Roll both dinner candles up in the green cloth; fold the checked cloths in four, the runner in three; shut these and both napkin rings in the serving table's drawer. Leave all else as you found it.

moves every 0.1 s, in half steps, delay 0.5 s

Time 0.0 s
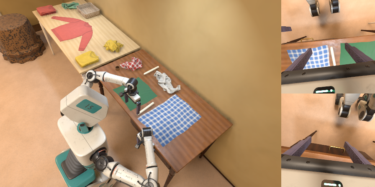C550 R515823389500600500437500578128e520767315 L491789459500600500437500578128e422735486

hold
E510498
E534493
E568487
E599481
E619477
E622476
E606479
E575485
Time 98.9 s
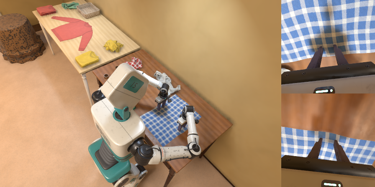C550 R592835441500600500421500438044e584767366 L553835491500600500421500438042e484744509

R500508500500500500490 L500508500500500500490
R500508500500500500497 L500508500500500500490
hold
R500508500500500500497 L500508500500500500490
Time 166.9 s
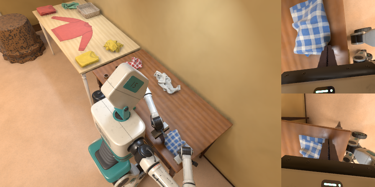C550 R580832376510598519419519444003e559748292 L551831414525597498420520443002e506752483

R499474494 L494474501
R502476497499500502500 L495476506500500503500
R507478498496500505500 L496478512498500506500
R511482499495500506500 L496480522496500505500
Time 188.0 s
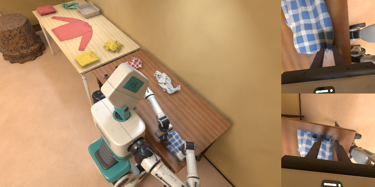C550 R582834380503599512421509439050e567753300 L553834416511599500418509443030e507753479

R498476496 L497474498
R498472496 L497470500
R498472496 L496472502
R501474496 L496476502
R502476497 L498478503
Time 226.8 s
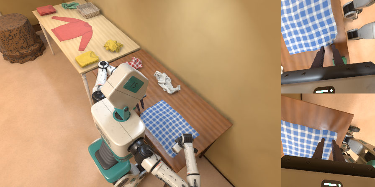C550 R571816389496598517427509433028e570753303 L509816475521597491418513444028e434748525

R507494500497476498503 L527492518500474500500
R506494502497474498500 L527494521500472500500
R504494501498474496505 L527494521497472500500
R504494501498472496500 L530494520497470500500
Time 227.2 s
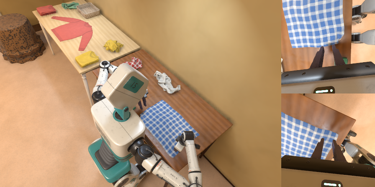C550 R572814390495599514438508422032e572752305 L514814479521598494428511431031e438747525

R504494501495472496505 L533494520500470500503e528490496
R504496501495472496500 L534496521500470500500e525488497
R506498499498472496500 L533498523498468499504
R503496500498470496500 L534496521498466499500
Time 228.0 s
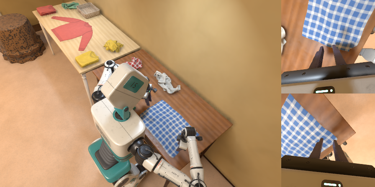C550 R574811390496600508474507404038e575753310 L527811488521598501464508407034e448745524

L508500503500494500503
L500500500
hold
hold
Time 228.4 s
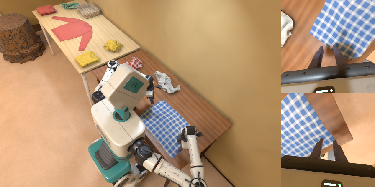C550 R575811390497600505497505400038e577754312 L535810493521598505489507401038e453745523

L500500500
hold
hold
R474506528500490497500 L536508480498488499500
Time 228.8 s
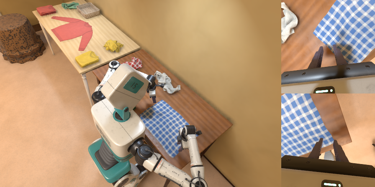C550 R575810390497600504506505400041e577754313 L538810494521598506498507400038e456745523

R448514558501478496500e531508564 L575514459498476499500
R439520569501476496500 L587518453497472500500
R442518566501476496500 L581518454498472499500
R442518562501476496500 L574518456498474499500
R448518558501478496500 L572518459497474498500
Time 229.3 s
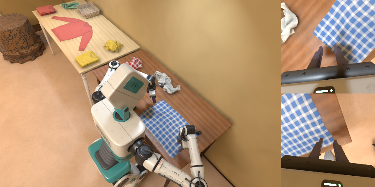C550 R575811391497600504506505400041e577754313 L538810494521597506499507400041e456745523

R451518553500480497500 L569518463498476496500
R454518550500480497500 L565518464498476496500
R459518547501480496500 L560518468498476496500
R463518542501480496500 L554518473500478497500
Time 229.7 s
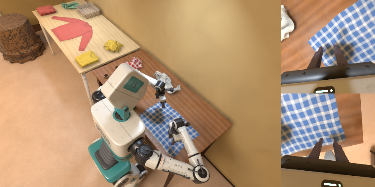C550 R562814405500600504525504403041e584757329 L556814484520598509519505402041e475746515

R466518537501482498500 L547518475500480497500
R470518532501482498500 L543518477498482499500
R475518529500484497500 L537518481498482499500
R480520523500484497500 L531518486500482497500
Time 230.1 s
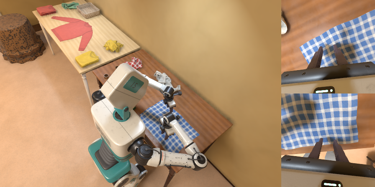C550 R551819417502600503540502408041e587761348 L571818476519598511537503407041e490749504

R485520516500486497500 L525518491498484496500
R490520513501488498500 L520518493500486497500
R493520510 L515520497
R496520505500498500500 L511520499
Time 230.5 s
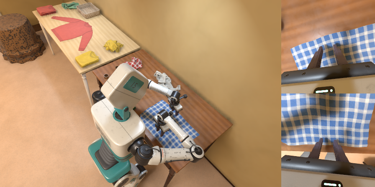C550 R544823425505600504553501415041e585764363 L582823470517598513552502415041e501752490

R498520503 L509518502
R498522503 L509518502
R498522503 L506520499
R499520502 L504520498
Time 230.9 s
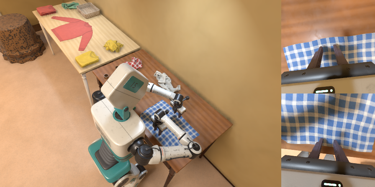C550 R541827428506600504560500420041e584766366 L586827469517598514560501420041e504754486

hold
R500504500
L500500500
hold
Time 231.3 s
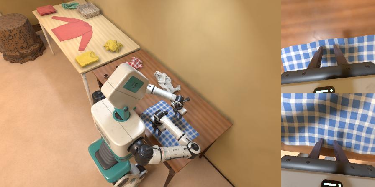C550 R541832429506600504560500420041e583769367 L588831469517597514560501420041e505757482

hold
R500502500 L500504500
R500506500 L502506501
R500508500 L502506501
R500506500 L502506501
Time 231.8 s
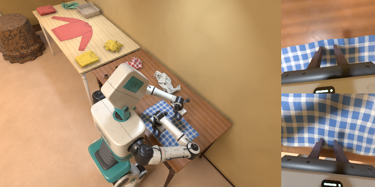C550 R541834429506600504560500420041e583770367 L588833469518597514560501420041e506757482

R500506500 L502506501
R500508500 L502506501
L502508501
R500508500500500500490 L502508501500500500490
R500506500500500500490 L499508502500500500490
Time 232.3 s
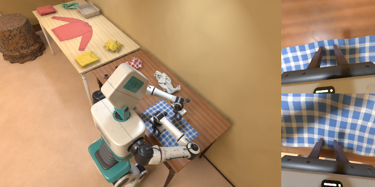C550 R541835429505600504560500420041e583770367 L589834469518597514560501420041e506758481

R500506500500500500490 L499506502500500500490
hold
R500508500500500500497 L499508502
R500506500 L499508502500500500497
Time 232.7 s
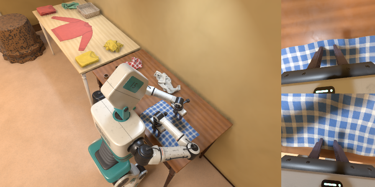C550 R541835429506600504560500420041e583771367 L589834469518597514560500420041e506758481

hold
hold
hold
R501508498
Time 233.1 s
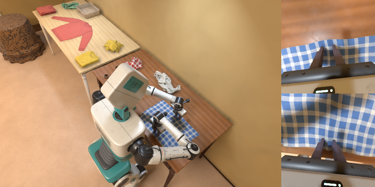C550 R540835429506600504560500420031e583771367 L589834469518597514560500420031e506758482

hold
hold
R500506500
hold
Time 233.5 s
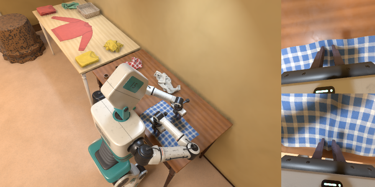C550 R540835429506600504560500420028e583771367 L589834469519597514560500420028e505758482

hold
R501508498
hold
hold
hold
R500506500
hold
R501508498
hold
hold
hold
hold
hold
hold
R500506500
hold
R501508498
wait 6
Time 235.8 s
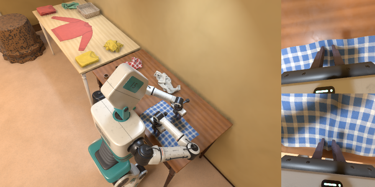C550 R540835429506600505560500420028e583771367 L589834469519597514560500420028e505758482

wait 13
R500508500500500500490 L500508500499500502490
R500508500500500500490 L500508500499500502490
R501508498500500500490 L500508500502500501490
hold
R501508498498500499497 L499508502500498500497
hold
L499508502499500502500
hold
R501506498 L499508502500500500497
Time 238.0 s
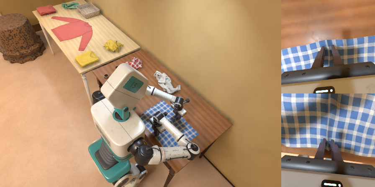C550 R540835429506600505560500420018e583771367 L589834469518597514560500420018e506758481

hold
R501508498499500502492 L499508502502500501494
R501508498499500502492 L499508502500500503494
R501508498500500500495 L499508502499500502495
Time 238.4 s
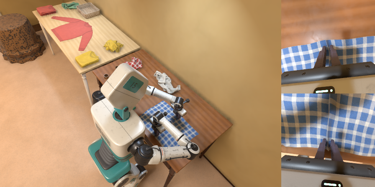C550 R540835429506600504560500420015e583771367 L589834469518597514561500420016e506758481

hold
L499508502
hold
hold
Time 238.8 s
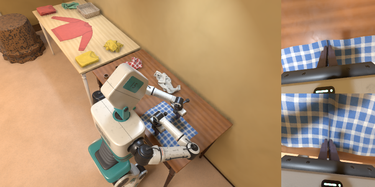C550 R540835429506600504560500420005e583771367 L589834469519597514561500420004e506758482

hold
L499506502
hold
R501506498
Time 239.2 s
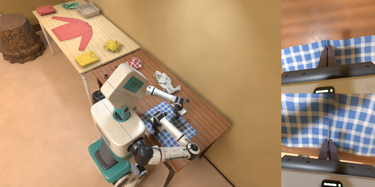C550 R540835429506600505560500420002e583771367 L589834469518597513561500420002e506759481

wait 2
R500482500 L499482502
R500458500 L499460502
R497444500 L499444502
R497444500 L497442500
R497446500 L500444500
R500446500 L500446500
R500446500e507454508 L500446500
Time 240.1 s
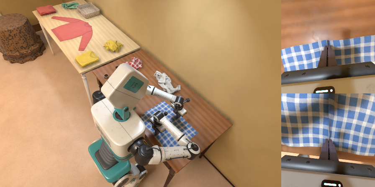C550 R541832429506600505560500420002e583770367 L589832469518597514561500420002e506758482

R500446500e505440509 L500446500
R498448499e505450504 L500446500
R500448500e501448506 L500448500
R500448500e502444501 L501448498
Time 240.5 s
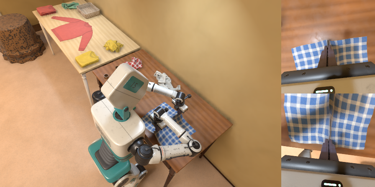C550 R540820429506600505560500420002e584764369 L589819469518597513561500420002e505751484

R500448500e500454500 L502450497e499478494
R501448498e498462499 L502448497e503472490
R502452497e497462498 L502454494502502501500
R505448496500502500500e495450494 L505448494
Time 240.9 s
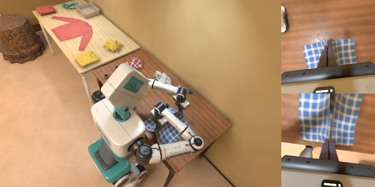C550 R540808429506600504560500420002e585754370 L589807469518597514561500420002e505745484

R504450495e496450489 L506448492500502500500
R504452495500502500500e494452488 L509450492
R505452494e492450484 L507452490
R505450494499502502500e494458485 L509450489500502500500
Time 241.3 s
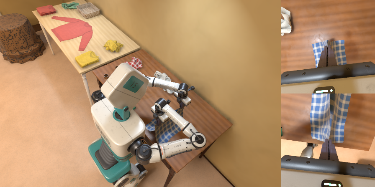C550 R540797429506600504560500420002e585744370 L589796469518597514560500420002e506740482

R505454494 L507454490
R502472497 L505474494
R501492498
L502500501
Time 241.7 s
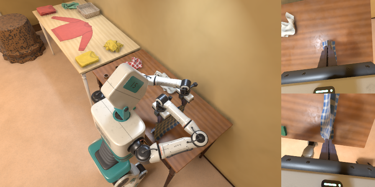C550 R541786428506600504559500419002e584733368 L590785467518597514559500420002e507734477

hold
hold
hold
hold
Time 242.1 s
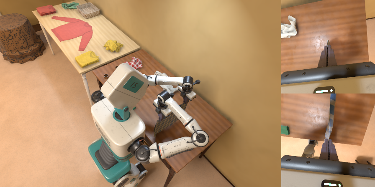C550 R542778427505600504559500419002e583726366 L592778465518597513559501419002e508729471

hold
hold
hold
hold
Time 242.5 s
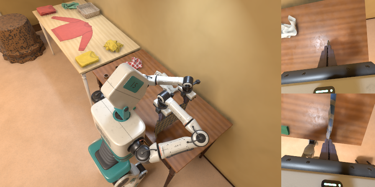C550 R542778427505600504559500419002e583726366 L592778465518597513559500419002e508729471

hold
hold
hold
hold
